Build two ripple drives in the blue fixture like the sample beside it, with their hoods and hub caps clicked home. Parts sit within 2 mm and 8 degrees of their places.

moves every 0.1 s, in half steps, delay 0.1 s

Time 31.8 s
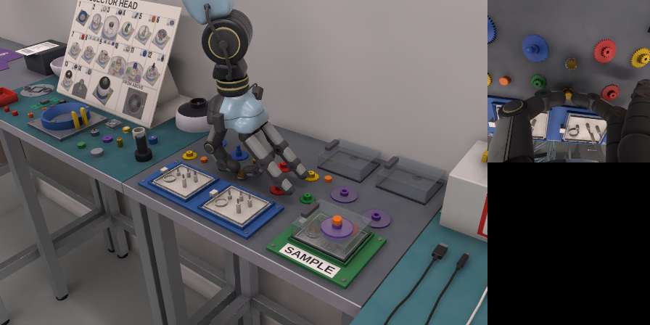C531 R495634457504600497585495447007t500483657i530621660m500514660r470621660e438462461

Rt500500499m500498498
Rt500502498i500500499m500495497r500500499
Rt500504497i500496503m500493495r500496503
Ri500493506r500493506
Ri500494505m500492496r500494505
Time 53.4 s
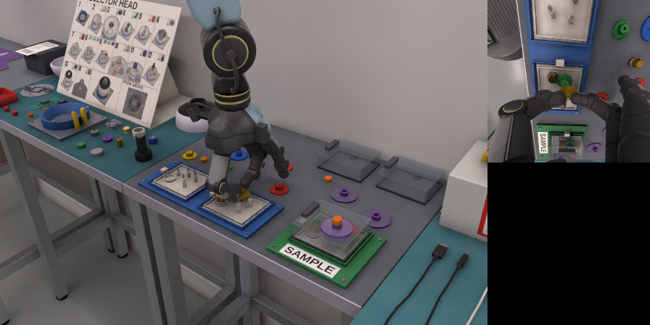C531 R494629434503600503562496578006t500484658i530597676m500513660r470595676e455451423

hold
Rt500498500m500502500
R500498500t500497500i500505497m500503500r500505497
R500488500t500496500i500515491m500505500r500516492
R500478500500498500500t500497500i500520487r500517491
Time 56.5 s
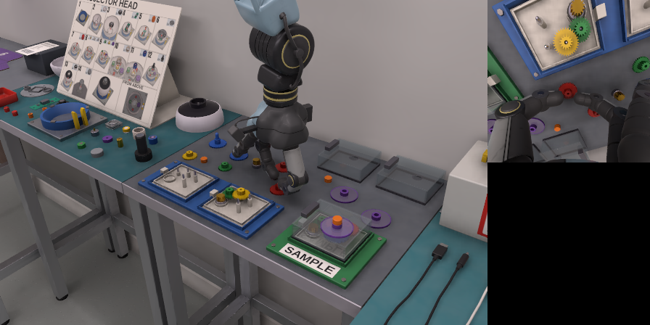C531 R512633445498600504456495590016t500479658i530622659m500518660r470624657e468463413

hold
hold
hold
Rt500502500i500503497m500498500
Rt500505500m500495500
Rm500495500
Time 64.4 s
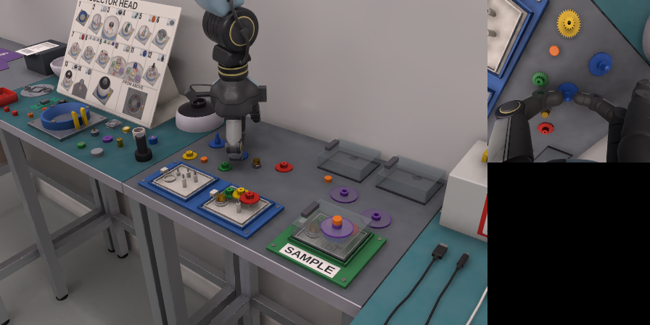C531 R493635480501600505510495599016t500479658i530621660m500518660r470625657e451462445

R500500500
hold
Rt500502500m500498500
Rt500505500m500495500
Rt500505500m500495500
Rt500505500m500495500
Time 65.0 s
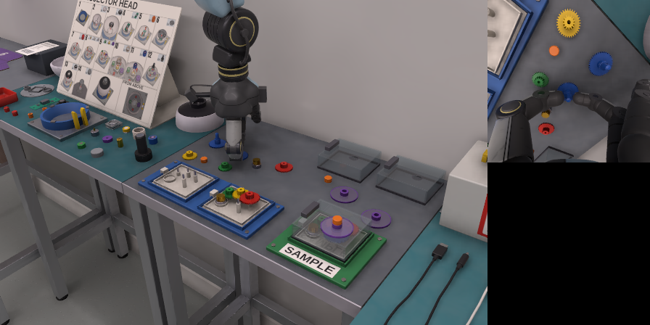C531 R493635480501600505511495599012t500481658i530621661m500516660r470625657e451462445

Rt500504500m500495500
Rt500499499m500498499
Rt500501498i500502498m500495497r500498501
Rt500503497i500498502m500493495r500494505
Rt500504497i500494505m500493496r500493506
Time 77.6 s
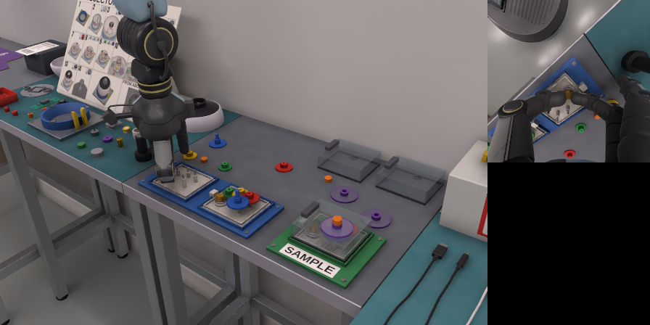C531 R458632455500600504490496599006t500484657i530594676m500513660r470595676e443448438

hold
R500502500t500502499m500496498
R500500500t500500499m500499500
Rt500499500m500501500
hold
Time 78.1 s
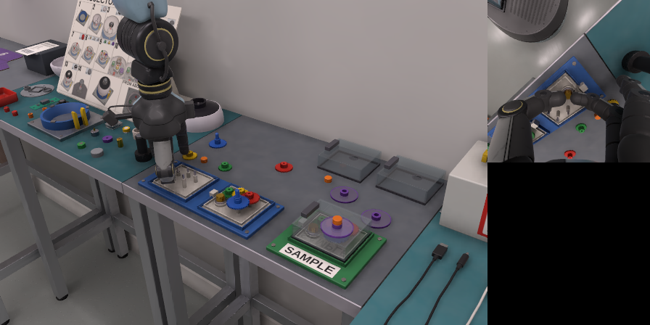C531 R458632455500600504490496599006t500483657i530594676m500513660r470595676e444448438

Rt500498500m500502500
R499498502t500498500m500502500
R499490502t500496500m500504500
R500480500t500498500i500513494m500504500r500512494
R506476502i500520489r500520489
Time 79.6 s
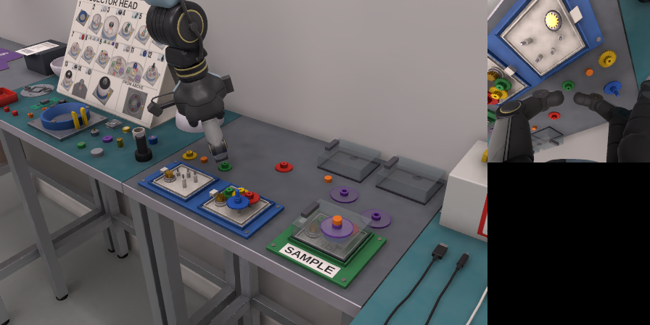C531 R484627468519598509477495597015t500480658i530625657m500518660r470623658e439448444

R507512505r500502498
R499510502501500498500
R500506500
hold
hold
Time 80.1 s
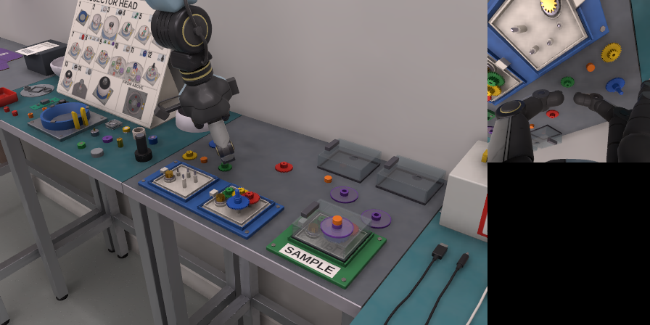C531 R486628469521597510476496597015t500480658i530625657m500518660r470623659e440451446

hold
R498508499
R498516499
R500528500
R500530500
R500526500
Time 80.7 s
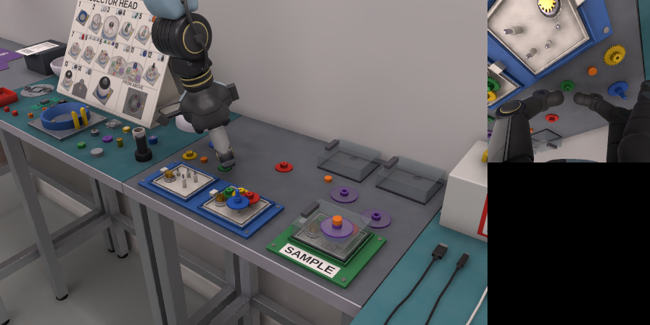C531 R486632469521597510476496597015t500480658i530625657m500518660r470623659e441453447

R500516500
R500506500
hold
hold
R500500500t500504500m500496500r500502498
Rt500505500m500495500
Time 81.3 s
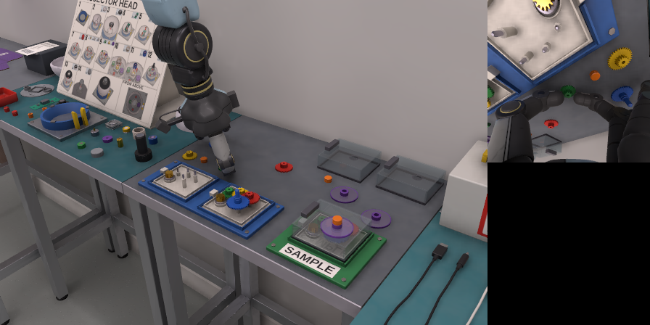C531 R486635468521597510476496597015t500480658i530625657m500518660r470623659e443456449

Rt500505500m500495500
Rt500504500m500495500
Rt500504500m500495500
Rt500499499m500498499
Rt500501498i500497503m500496497r500501499
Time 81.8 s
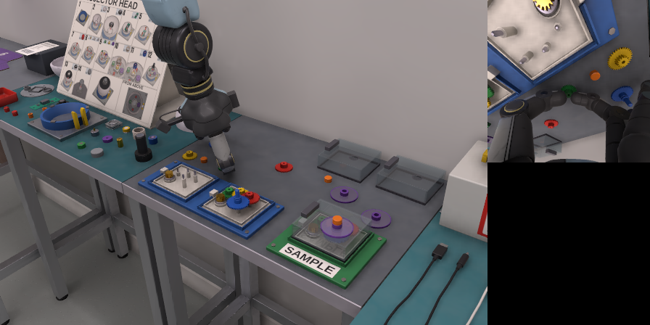C531 R486635468521597510476496597005t500485659i530625657m500513661r470622660e443456449

Rt500503497i500493506m500493495r500497503
Rt500504497i500493506m500493496r500493506
Rt500505497i500492506m500492496r500491507
Ri500492506r500492506
Ri500492506r500494505
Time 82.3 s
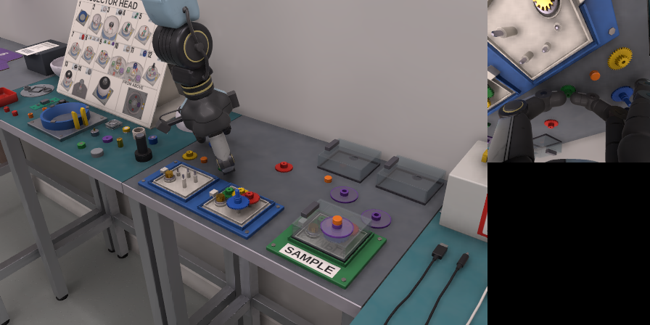C531 R486635468521597510476496597006t500484658i530617663m500513660r470616665e443456449

Ri500492505r500495503
Ri500492505
R500490500i500492505
R499480497i500492505
R491462496500504500500i500492504
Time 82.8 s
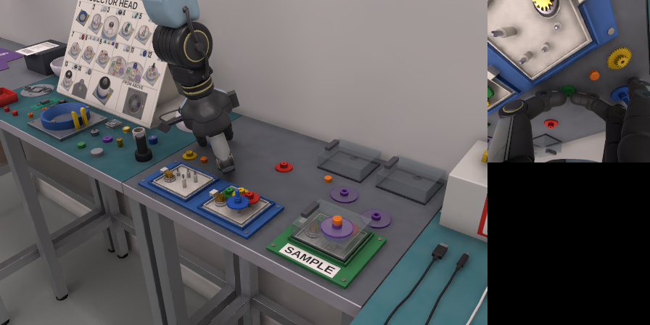C531 R486635469521597510476495597006t500484658i530608670m500512660r470603673e443456448

R480450492500508500500
R457452483498514499500i500496502
R435464474498518499500i500495502
R421482471498520499500
R421494466498520499500
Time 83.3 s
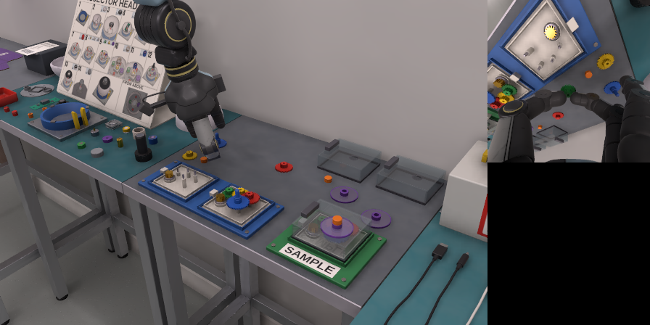C531 R480625466522597508483495598006t500484658i530599674m500512660r470602674e433446447

R432502471497516501500
R448504479499510502500
R470508488
R487512495500502500500
hold
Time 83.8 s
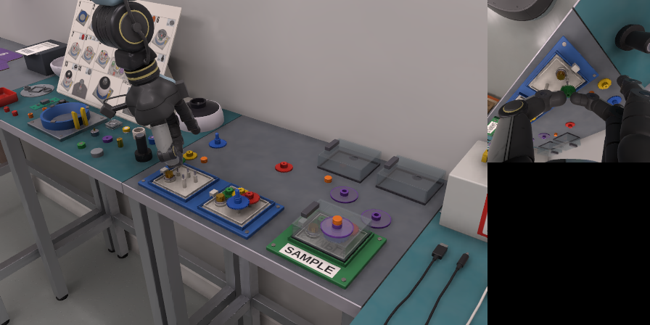C531 R463625459523597505496496600006t500484658i530595676m500512660r470602674e424444452

R498504499
R501500498
hold
hold
R500508500
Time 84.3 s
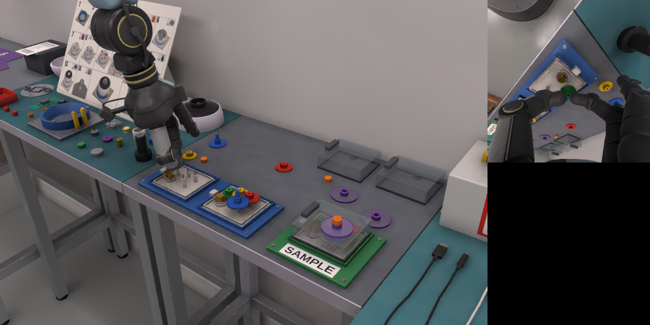C531 R462626459523597505497496600006t500484658i530595676m500512660r470602674e425445453

R500516500497500501500
R499518502e514514508
R499514502500500500500e514510503
R501510498
R500510500
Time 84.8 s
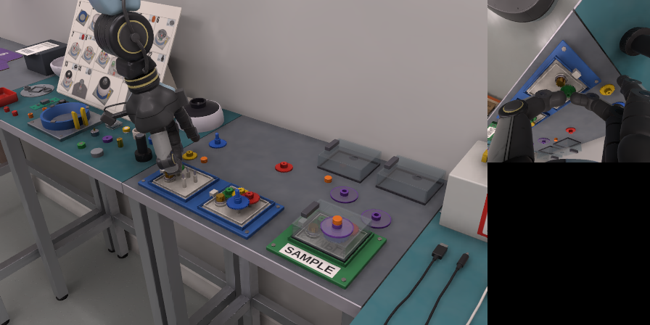C531 R462629459522597504497497600006t500484658i530595676m500512660r470602674e427447455

hold
R500502500
hold
hold
hold
Rt500503498m500496498r500503498
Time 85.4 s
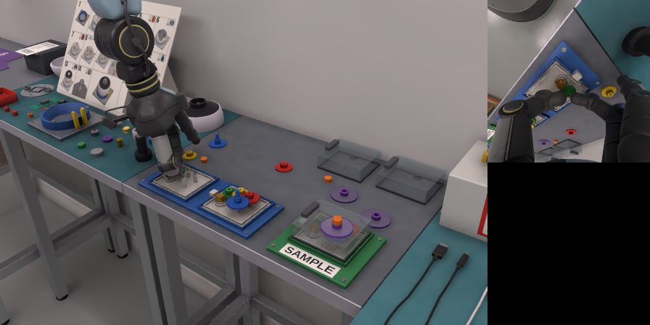C531 R462630459522597504497497600006t500484658i530595676m500512660r470602674e428449455

R500502500t500499500m500499500r500501500
Rm500501500
Rr500501499
Rt500498500m500502500
R500498500i500502499m500503500
R500488500t500496500i500515492m500505500r500512492
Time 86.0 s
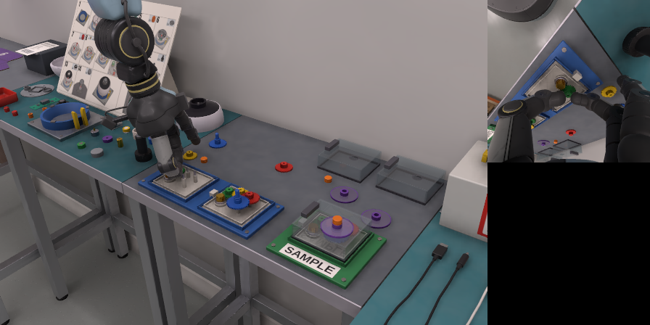C531 R462630459522597504497497600007t500483658i530595676m500513660r470601674e428449455

R500478500500502500500t500497500i500517491r500515490
R500478504500506500500t500498500i500516490r500514490
R501488513499514502500i500515489r500512490
R503494525500528504500i500512490r500509492
R504498532501546507500i500509493r500507494
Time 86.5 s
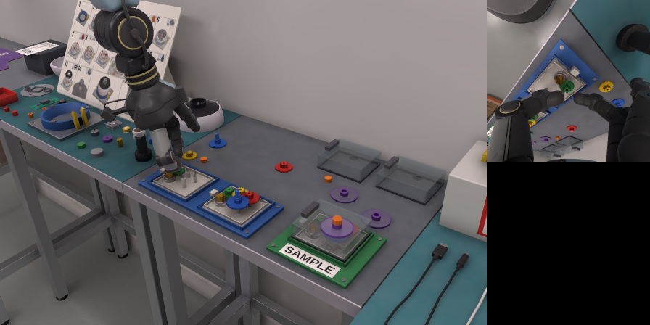C531 R463627460522597503501497600015t500479658i530615664m500518660r470617663e424446455

R506498535503564508500
R508500540504576510500
R507500542506584511500
R506500539507586509500
R507500537510586508500
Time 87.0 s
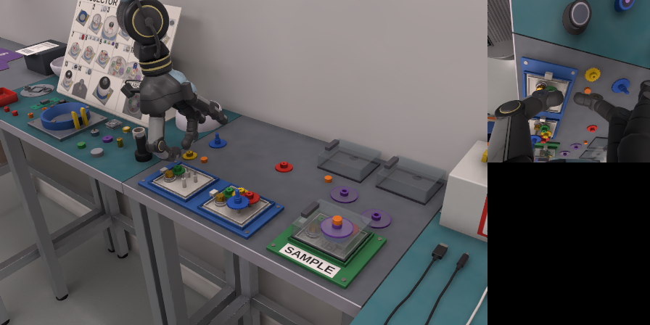C531 R464626468515599497548496587016t500479658i530624657m500518660r470624657e418449462

R506498539510584506500i500501500
R507500537511578504500e479516526
R505500536510570502500e479516526
R504500532508556501500e484512519
R505500526506540500500e490510513
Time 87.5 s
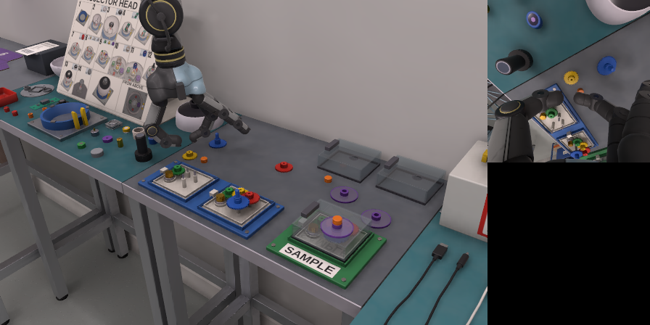C531 R465627478506600497595495532016t500479658i530625657m500518660r470624657e412453470

R503508514504522500500e499510508
R500514506
R500512500502502501500
hold
R501500498500500500500
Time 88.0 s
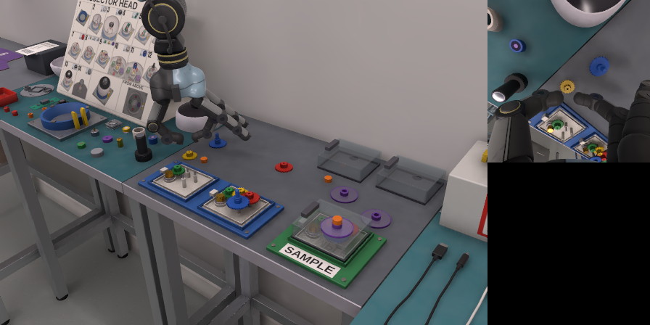C531 R466629482506600500600494506016t500479658i530624658m500518660r470624657e411456473

hold
hold
R500508500
R499516497
R498526499
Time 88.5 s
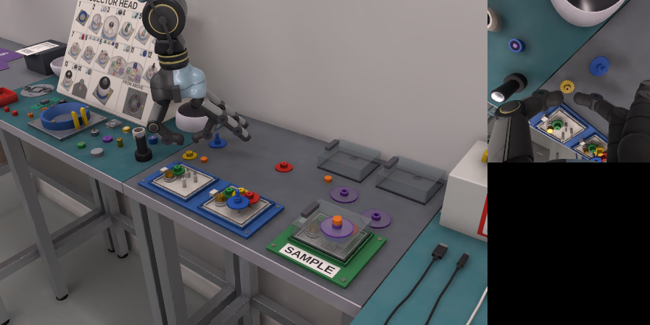C531 R466629482506600500600494506016t500479658i530624658m500518660r470624657e412456473

R500530500
R500526500
R500518500
hold
R500502500
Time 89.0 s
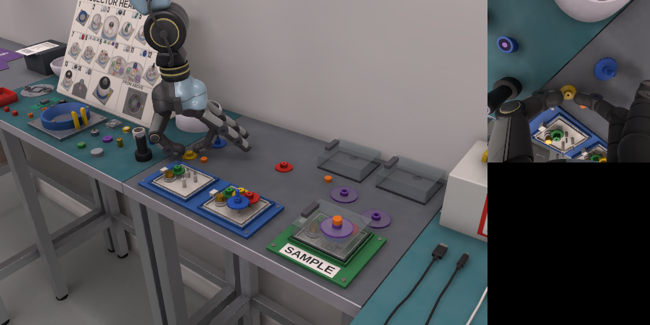C531 R466635482505600500600495506016t500479658i530624658m500518660r470624657e416460474

hold
hold
Rt500504500m500496500
Rt500505500m500495500
Rt500505500m500495500
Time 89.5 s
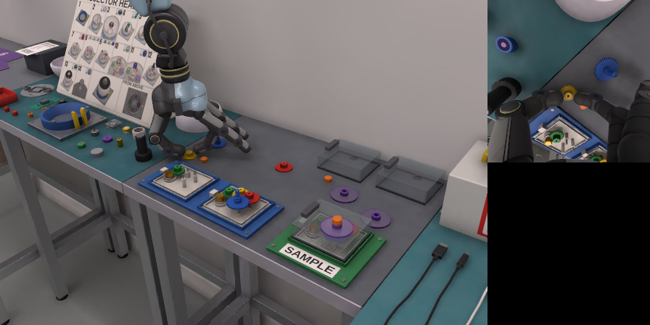C531 R466636482506600500600494506015t500480658i530624658m500518660r470624657e417460474

Rt500504500m500495500
Rt500504500m500495500
Rt500499499m500499499
Rt500501498i500499500m500496497r500498502
Rt500503497i500495504m500493496r500493506
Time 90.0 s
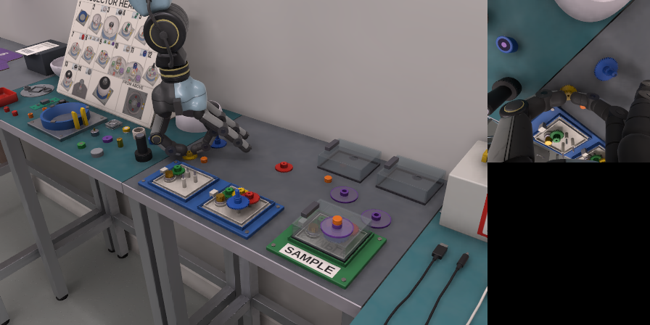C531 R466635482506600500600494506006t500484659i530624658m500513661r470624657e417460474

Rt500504497i500492507m500493496r500493506
Rt500505497i500493506m500492496r500492506
Ri500494504r500492506
Ri500495504r500492506
Ri500497502r500492505
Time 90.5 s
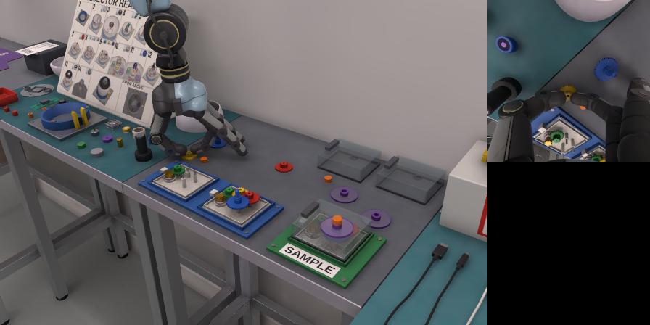C531 R466636482506600500600494506006t500483658i530611668m500512660r470615665e417460474

R500498500r500492505
R500488500499498502500r500492505
R499476497499494502500i500499501r500492505
R500458489500484500500i500498501r500492504
R501448477500470500500
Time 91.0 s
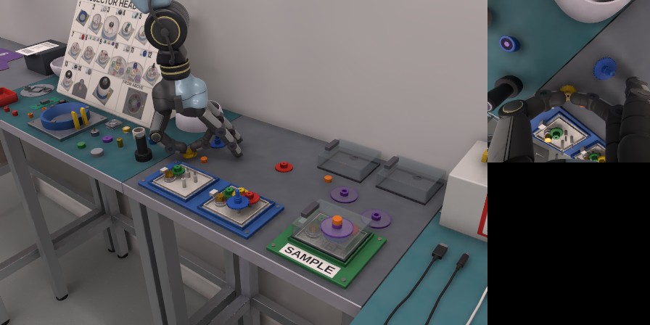C531 R466633482505600499600495508006t500483658i530608670m500512660r470603673e415459473

R505448455500452500500i500500499
R505462433500440500500r500497501
R506480421500440500500
R506492421502444501500
R505500433499454502500
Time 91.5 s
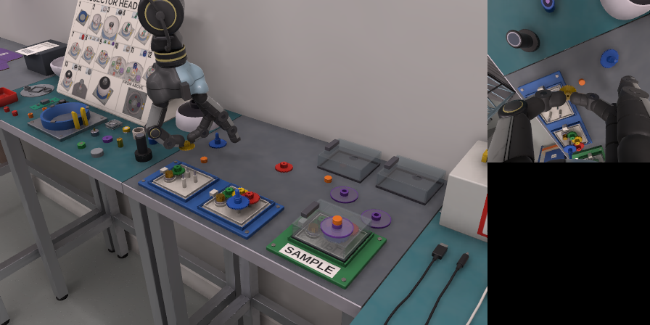C531 R467623469505600502588494547006t500483658i530602674m500512660r470595676e422446456

R505502444499466502500
R501508464499480502500
R502512479500490500500
R501510492
hold
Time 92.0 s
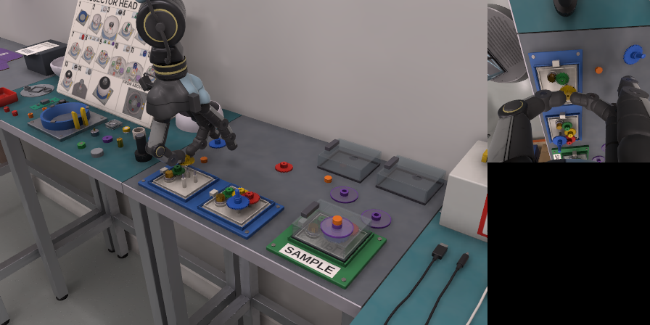C531 R467624457504600503572495569006t500483658i530602674m500512660r470595676e434444443

hold
hold
R500508500
R500516500
R500518500
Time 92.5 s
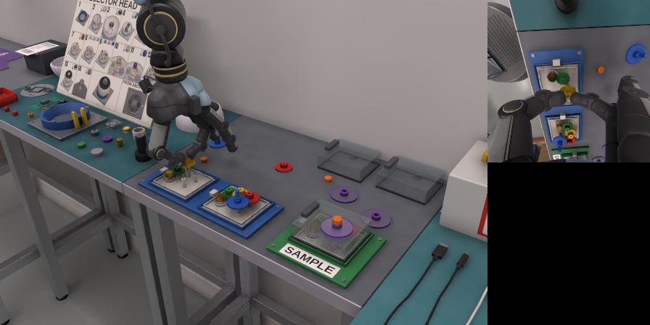C531 R467625457504600503572495569006t500483658i530602674m500512660r470595676e435445443

R500514500
R500510500
R500510500
hold
hold
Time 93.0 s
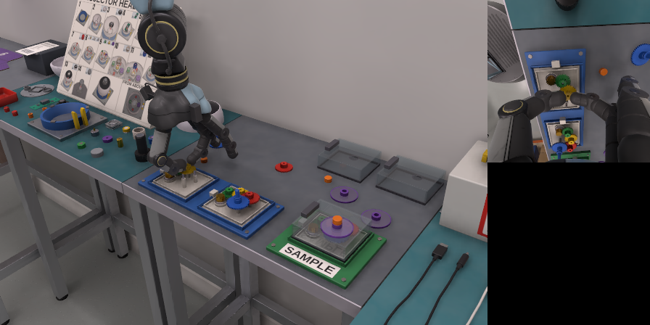C531 R467629457504600503572495569006t500483658i530602674m500512660r470595676e438448444

hold
Rt500504498i500505497m500494497
R500502500t500501499i500502499m500498499
Rt500499500i500501500m500501500
Ri500499500
